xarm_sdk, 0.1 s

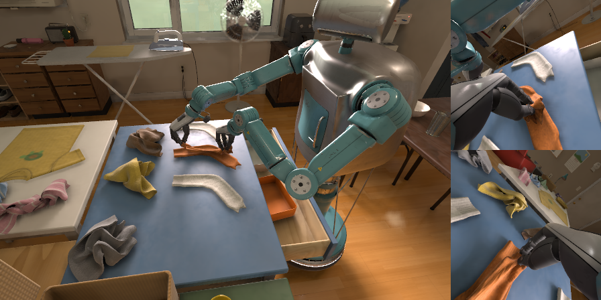R 661 -90 167, 0 0 -100, 100 6 0, 0, tips 14 40 125, 22 48 125, 5 50 125. L 481 -31 169, 1 -1 -100, -62 79 -2, 0, tips 15 -39 125, 22 -51 126, 4 -48 126. Base. Camera 604 742 785, -12 -77 -63, -99 15 1
right.set_servo_cartesian([661.4, -90.0, 167.2, -179.8, -0.2, 93.3])
right.set_gripper_position(0)
right.move_thumb(13.7, 39.5, 124.8)
right.move_index(21.7, 47.8, 124.9)
right.move_middle(4.9, 49.6, 125.2)
left.set_servo_cartesian([481.3, -30.5, 168.5, -179.0, 0.2, -141.8])
left.set_gripper_position(0)
left.move_thumb(15.3, -38.8, 124.7)
left.move_index(21.8, -50.5, 125.8)
left.move_middle(3.9, -48.0, 125.7)
base.move(0.0, 0.0, 0.0)

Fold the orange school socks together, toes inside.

right.set_servo_cartesian([663.3, -84.4, 154.2, -179.9, -0.3, 93.3])
right.move_thumb(20.1, 79.9, 102.2)
right.move_index(17.5, 22.5, 110.6)
right.move_middle(4.7, 36.1, 117.7)
left.set_servo_cartesian([483.1, -25.0, 154.5, -179.0, 0.2, -141.8])
left.set_gripper_position(2)
left.move_thumb(20.3, -78.8, 102.2)
left.move_index(17.9, -22.1, 109.8)
left.move_middle(5.4, -33.4, 116.8)
base.move(0.0, 0.1, 0.0)
